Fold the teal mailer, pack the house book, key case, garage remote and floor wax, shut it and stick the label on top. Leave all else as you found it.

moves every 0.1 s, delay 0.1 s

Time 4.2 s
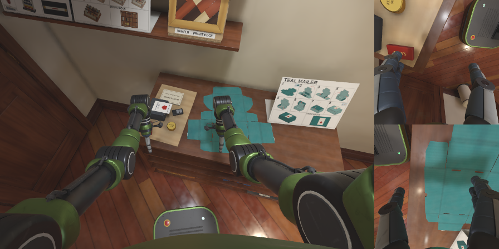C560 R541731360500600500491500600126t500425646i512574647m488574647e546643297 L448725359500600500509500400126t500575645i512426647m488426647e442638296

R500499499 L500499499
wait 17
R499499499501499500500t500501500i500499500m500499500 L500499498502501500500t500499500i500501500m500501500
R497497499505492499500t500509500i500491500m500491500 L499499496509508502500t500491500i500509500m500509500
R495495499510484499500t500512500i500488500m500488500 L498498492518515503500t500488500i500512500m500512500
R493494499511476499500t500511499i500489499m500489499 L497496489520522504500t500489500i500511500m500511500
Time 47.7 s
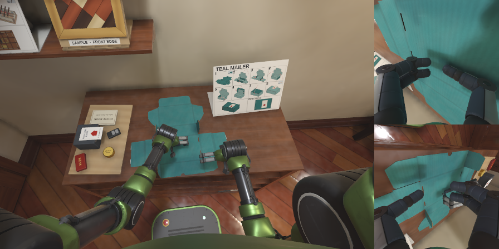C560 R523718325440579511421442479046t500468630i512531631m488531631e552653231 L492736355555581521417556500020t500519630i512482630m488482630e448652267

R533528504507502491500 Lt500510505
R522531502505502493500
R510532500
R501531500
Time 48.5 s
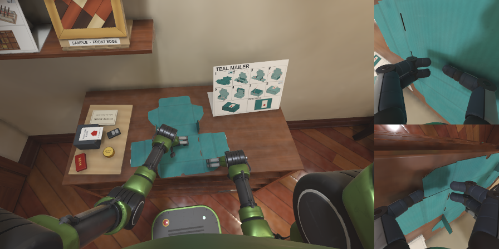C560 R532736326448583519415452477045t500469629i512531631m488531631e550653230 L492736355555581521417556500020t500519630i512482630m488482630e448652267

R491502498t500498501
hold
R496501499t500498501
R497497499499499503500
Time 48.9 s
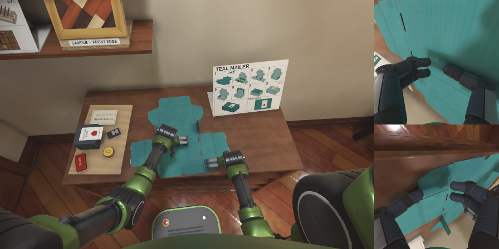C560 R530736326448584519415453477046t500468629i512531631m488531631e551653230 L492736355555581522417556500020t500519630i512482630m488482630e448652267

R497492499499498506500t500498502
R497485499499497510500
R496478499499497513500t500501501
R491472499499497511500t500503500
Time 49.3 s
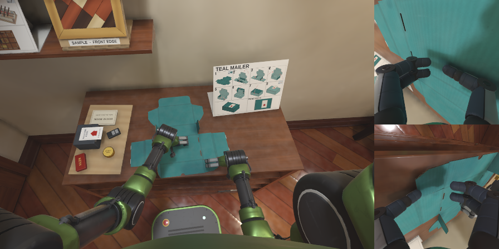C560 R530733325443580517419447476051t500463631i512531631m488531631e550653230 L492736355555581521417556500020t500519630i512482630m488482630e448652267

R485470498t500505499
R476470497t500507499
R470473496500500500500t500503499
R465478496500501497500
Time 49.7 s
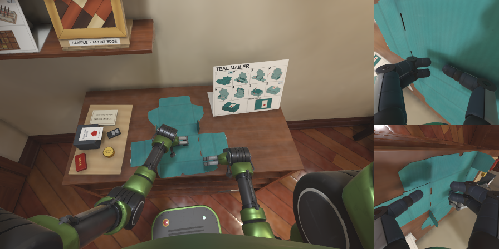C560 R525723325437576516423441475047t500468630i512531631m488531631e550653228 L492736355555581521417556500020t500519630i512482630m488482630e448652267

R460485495500501496500
R458495495500500498500
R458503494500499502500
R461512495499498507500
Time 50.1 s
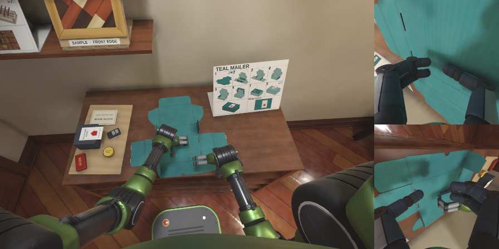C560 R512719324440578516421444475046t500468630i512531631m488531631e556653228 L492736355555581521417556500020t500519630i512482630m488482630e448652267

R465519495499497510500
R472525496498497512500
R480528496498497512500
R488526498499498509500
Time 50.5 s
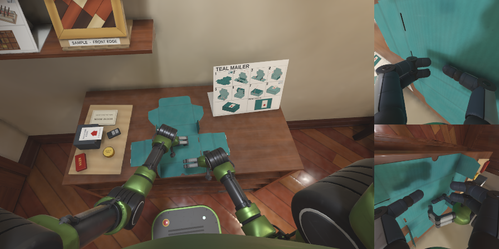C560 R500725322432572514428436474046t500468630i512531631m488531631e557653232 L492736355555581521417556500020t500519630i512482630m488482630e448652267

R493521498
R496513499500499503500 Lt500511504
R500504500
R508488501497500499500
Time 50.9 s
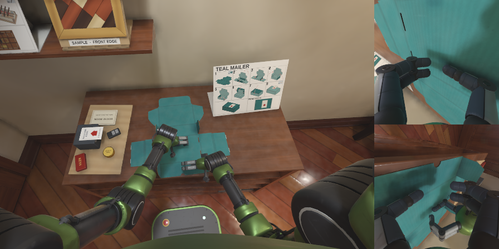C560 R498732322427567512433431473046t500468630i512531631m488531631e556654234 L492736355555581521417556500020t500519629i512482630m488482630e448652266

R516472503494501496500 Lt500511505
R524461505493501494500
R530459505493501493500
R535460505495501493500
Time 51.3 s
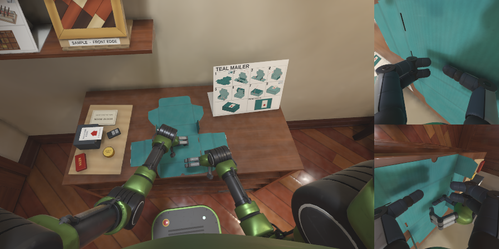C560 R503723323429570509430432478046t500468630i512531631m488531631e555654234 L492736355555581521417556500020t500519629i512482630m488482630e448652267

R537464505497501493500
R528475504
hold
R505496500
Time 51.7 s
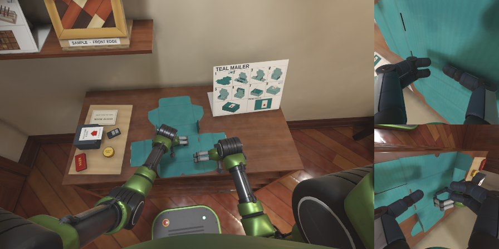C560 R514712324434575507425436481046t500468630i512531631m488531631e553654232 L492736355555581521417556500020t500519629i512482630m488482630e448652267

hold
Lt500511506
hold
R506505501501501498500
R518515502503502495500
R529524503505502492500
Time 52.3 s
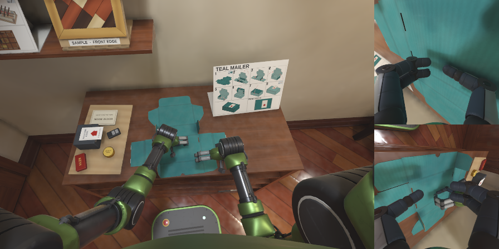C560 R516713324435576507425437481046t500468630i512531631m488531631e552654232 L492736355555581521417556500020t500519629i512482630m488482630e448652267

R536528503507502491500
R537529504508503491500
R536528504508503491500
R528530503506502492500
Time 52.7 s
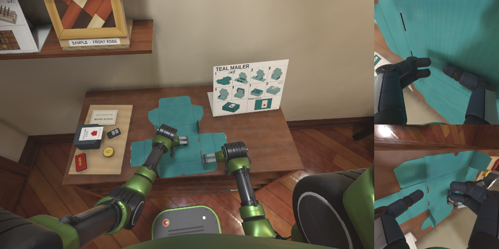C560 R526721325442580513419445479046t500468630i512531631m488531631e551653229 L492736355555581521417556500020t500519629i512482630m488482630e448652267

R516532501
R505532500 Lt500510505
R499529500501501499500
R496521500
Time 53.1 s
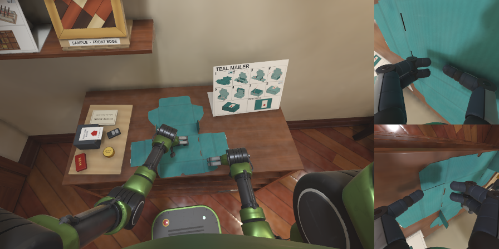C560 R533731326447583518415451478046t500468630i512531631m488531631e550653229 L492736355555581522417556500020t500519630i512482630m488482630e448652267

R494511499
R492504499
R491502498t500498501
R492502498t500497501
